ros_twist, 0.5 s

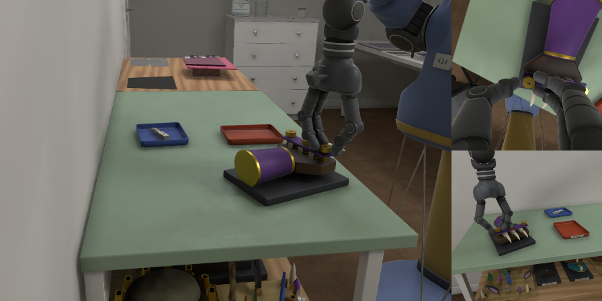R 718 97 923, 0 0 -100, 14 -99 0, 24, tips 0 -24 176, 15 22 178, -15 23 178. Camera 1366 750 1225, -49 -80 -34, -86 51 3

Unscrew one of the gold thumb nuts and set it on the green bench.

twist: {linear: {x: 0.004, y: -0.004, z: -0.001}, angular: {x: -0.02, y: 0.00, z: -1.95}}
gripper: {position: 0.024}
thumb: {thumb_x: 0.000, thumb_y: 0.000, thumb_z: 0.000}
index: {index_x: 0.000, index_y: 0.000, index_z: 0.000}
middle: {middle_x: 0.000, middle_y: 0.000, middle_z: 0.000}
